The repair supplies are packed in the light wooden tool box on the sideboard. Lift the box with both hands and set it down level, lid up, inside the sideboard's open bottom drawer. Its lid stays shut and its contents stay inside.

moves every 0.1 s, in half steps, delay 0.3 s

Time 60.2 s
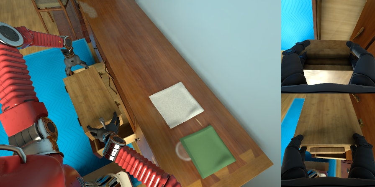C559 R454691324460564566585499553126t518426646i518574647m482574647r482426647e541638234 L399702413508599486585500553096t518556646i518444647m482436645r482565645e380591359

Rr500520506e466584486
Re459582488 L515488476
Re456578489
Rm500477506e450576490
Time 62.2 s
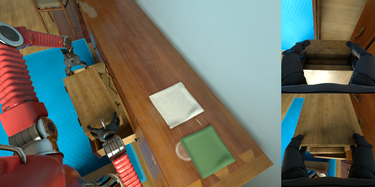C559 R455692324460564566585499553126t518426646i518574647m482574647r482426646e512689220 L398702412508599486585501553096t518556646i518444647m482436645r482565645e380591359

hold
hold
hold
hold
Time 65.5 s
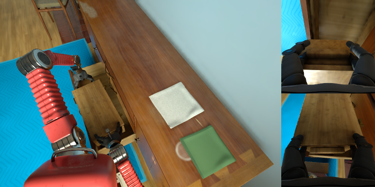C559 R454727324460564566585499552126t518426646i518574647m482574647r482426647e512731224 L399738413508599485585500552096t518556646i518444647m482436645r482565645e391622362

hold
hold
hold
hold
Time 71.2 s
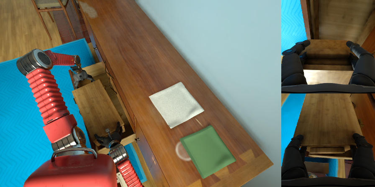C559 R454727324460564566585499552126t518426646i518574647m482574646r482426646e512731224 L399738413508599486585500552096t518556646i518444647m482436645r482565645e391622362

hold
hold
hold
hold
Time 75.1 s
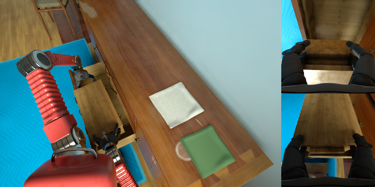C559 R452728323468564570588493547126t518426646i518574647m482574647r482426647e509733223 L402739415513598488588494547096t518556646i518444647m482436646r482565645e389624362

R475518513513498495500e494506492 L511532469496502488500
R482524517512498498500m500482505e499506489 L515536472494502489500
R486526521r500520505 L518538475
R488528524512496501500 L519542476
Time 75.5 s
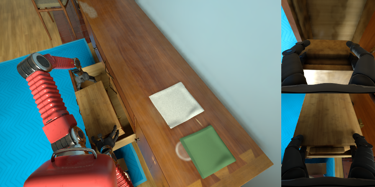C559 R449734321474564572588486544126t518426646i518574647m482573647r482426647e506735221 L402745415519598490589487544096t518556646i518444647m482435645r482564645e387628362

R490528528m500483505 L521544480
R490526532511496503500 L521544484
R489522540508496507500e496496509 L519540490490502498500
R486518546507496510500e496494518 L518536495489502501500
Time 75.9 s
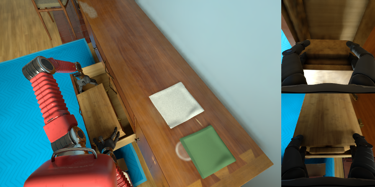C559 R449744322475564573588483544126t518426646i518574647m482573647r482425646e507736217 L403755415521597491588485545096t518556646i518444647m482435645r482564645e386635364

R486514550508498511500m500483504r500521506e493492524 L518534500488502504500
R484512551507498512500e487492527 L517532502488502504500
R485508553507496512500 L516528501488502504500
R482504552507496512500m500484505 L514526501488500504500
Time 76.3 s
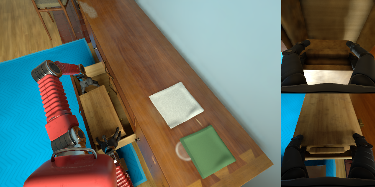C559 R450753326473564572589487544126t518426646i518574647m482573647r482426646e507737215 L403764420519598490589488545096t518556646i518444647m482435645r482564645e389645368

R481500551507498510500 L515526499488500504500
R481498549507498510500 L514524497488502502500
R480496547509498509500 L515520494489500501500
R480492544509498509500 L514518493489500501500
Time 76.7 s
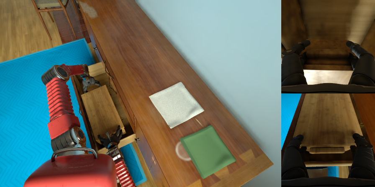C559 R450761332469564570589494545126t518426646i518574647m482574646r482426647e506736218 L403772425513598487589494545096t518556646i518444647m482435645r482564645e393657371

R479488541509498509500e494486531 L515512490489502501500
R479484538509500509500e501482531 L516510487
R479478534e502482530 L517504484490502498500
R480474531e501484527 L517500480
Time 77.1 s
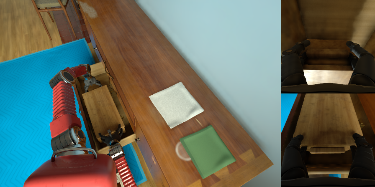C559 R450766336467565569589498545126t518426646i518574647m482574646r482426647e504735222 L402777430509598485589499545096t518556646i518444647m482435645r482564645e397668372

L517498477492500498500
L516496475
hold
R480470526r500520505
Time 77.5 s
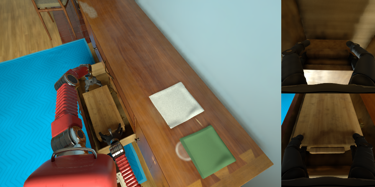C559 R450768338466565568589500545126t518426646i518574647m482574647r482426647e507732225 L402779431507598484589501545096t518556646i518444647m482435646r482564645e400674372

hold
hold
hold
Rr500519505
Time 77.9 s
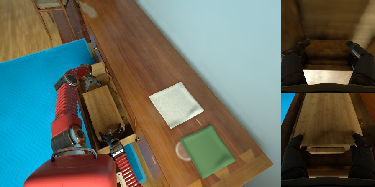C559 R450768338466565568589500545126t518426646i518574647m482574647r482426647e507732225 L402780431507599484589501545096t518556646i518444647m482435646r482564645e400675372

hold
Rr500519506
hold
hold
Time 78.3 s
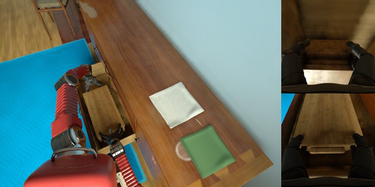C559 R450768338466565568589500545126t518426646i518574647m482574647r482426647e508732225 L402780431507599484589501545096t518556646i518444647m482435646r482564645e400675372

Rm500483505
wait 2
Rr500519505
R479476525512498505500e487504514 L516500475e497504499
R476492524e487522514 L515516474e496518500
R478510523510500506500e487540514 L515534472e496532502
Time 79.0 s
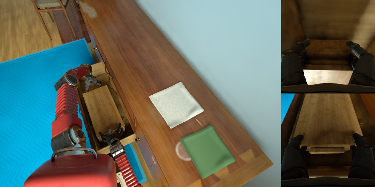C559 R450768338466565568589500545126t518426646i518574647m482574647r482426647e507732225 L402780431507599484589501545096t518556646i518444647m482435646r482564645e400675372

R478514523e487550514 L517538473e497536504
R482504525e490542515 L519528476e497528504
R483486527514500504500r500518505e488524515 L520510478e496512502
R484480529511500503500 L522504477e497504499
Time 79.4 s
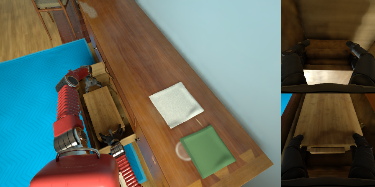C559 R449773338465565568589501545126t518426646i518574647m482574647r482427647e507736225 L401784431507599484589501545096t518556646i518444647m482435645r482564645e400679372

R483478527
hold
hold
Rr500518505
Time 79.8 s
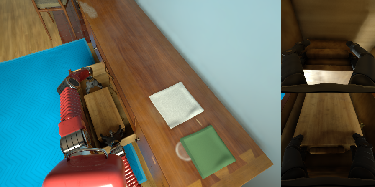C559 R449776338466564569589500545126t518426646i518574647m482574647r482426647e508743225 L402788431507599484589501545096t518556646i518444647m482435645r482564645e399683372

hold
hold
hold
hold
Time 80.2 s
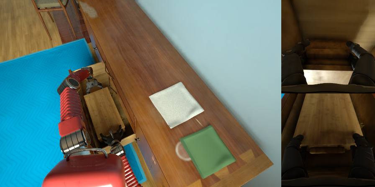C559 R449776338466564568589500545126t518426646i518574647m482574647r482426647e508743225 L402788432507599484589501545096t518556646i518444647m482435645r482564645e399683372

hold
hold
hold
hold
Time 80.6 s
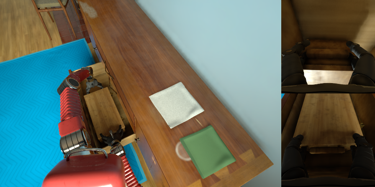C559 R449776338466564568589500545126t518426646i518574647m482574647r482426647e508743225 L402788432507599484589501545096t518556646i518444647m482435645r482564645e399683372

hold
hold
hold
hold
hold
hold
hold
Rr500517505
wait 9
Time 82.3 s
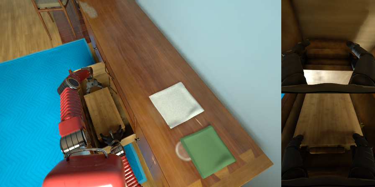C559 R449776338466564568589500545126t518426646i518574647m482574647r482426647e508743225 L402788432507599484589501545096t518556646i518444647m482435645r482564645e399683372

R483480523 L516502475t500506500i500494500m500546500r500455500
R486482521509498504500 L514502479494500497500t500509500i500491500m500543502r500459502
R487486518506500503500 L511502483t500512500i500488500m500539505r500463505
R490488515505500502500 L508502485495500498500t500511500i500488500m500534507r500468507
R492492511 L505504488497500499500t500510500i500490500m500529508r500473508
R493494508503500501500 L502504492t500506500m500527508r500475508
R496496505 L502506495498500501500m500526507r500477507
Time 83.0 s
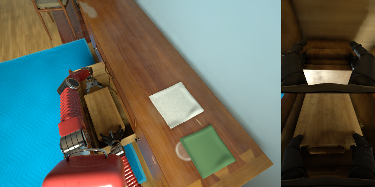C559 R449777338466564568589500545126t518426646i518574647m482574647r482426647e507743225 L402787432508598484589500545117t518566647i518434647m482434647r482564647e400684372

R496498505 L501508497m500524506r500478506
R497498504503500501500m500488504r500512504 Lm500523505r500480504
R497498504m500490503r500510503 L499510498500500500500m500522504r500481504
R498496501m500493502r500507502 Lm500520504r500482503
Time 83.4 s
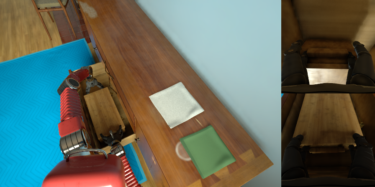C559 R450777338466565568589499545126t518426646i518574647m482568649r482431648e507743225 L401786432507598484589500545126t519574647i518426647m482433650r482566651e400684372

R499494498m500496501r500505501 L496506502m500519504r500484503
R500488496m500499500r500502500 L497500506m500517503r500486502
R504482491m500502499r500498499 L494490510m500515503r500487502
R508470485m500506498r500491497 L491472514m500514503r500489502
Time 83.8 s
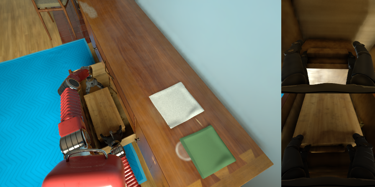C559 R450777338466564569589499545126t518426646i518574647m482564650r482436650e508743225 L401787432508598484589500545126t519574647i518426647m482433650r482566650e400684372

R511460478m500509497r500490497 L491448516m500512502r500491502
R513448473m500509497r500491497e526500489 L492424515m500510502r500493502
R515442469e528498490 L494414510m500506501r500498501
R516434467e528496490 L496410505m500488497r500511497
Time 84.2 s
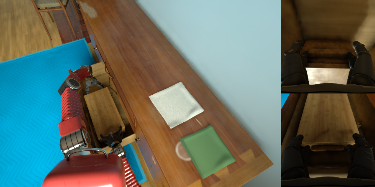C559 R451772335466564569589499545126t518426646i518574647m482566649r482433649e509744223 L400784433508598484589501545126t519574647i518426647m482434650r482566650e400685372

R516430467e525494491 L497404504m500484496r500514496
R514428470e521492498 L498402501m500485496
R511432474e520492503 L498402501m500492497
R509438479e515492508 L499410498r500503499
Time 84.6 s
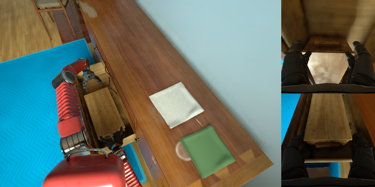C559 R454760329466564569589499545126t518426646i518574647m482573647r482427647e514743220 L399766436507599484589501545126t519574647i518426647m482438651r482565650e399669374

R507448483e511492508 L499426498r500501499
R505458488 L500440500
R502470492 L497454499
R501484497 L500476500m500499500
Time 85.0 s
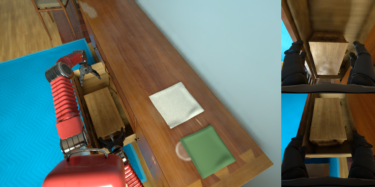C559 R457747324466564569589499545126t518426646i518574647m482573647r482427647e519742220 L399748436507598484589501545126t519574647i518426647m482427647r482573647e400652373

R499492498
hold
hold
hold
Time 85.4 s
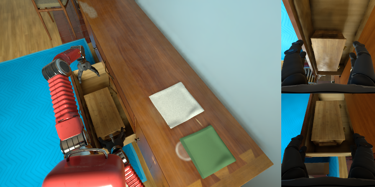C559 R458742322466564569589499545126t518426646i518574647m482573647r482427647e520741222 L399740436507598484589500545126t519574647i518426647m482426647r482574647e400646372

hold
hold
L500498500
hold
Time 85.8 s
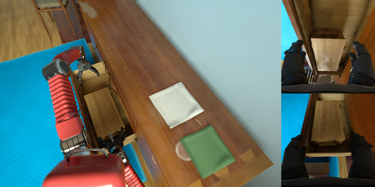C559 R457742322466564569589499545126t518426646i518574647m482573647r482427647e520741222 L399740436507598484589501545126t519574647i518426647m482426647r482574647e400646372

hold
hold
hold
hold
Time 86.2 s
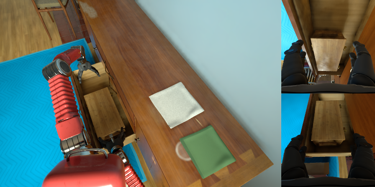C559 R457742322466564569589499545126t518426646i518574647m482573647r482427647e520741222 L400741436507598484589501545126t519574647i518426647m482426647r482574647e400646372

done
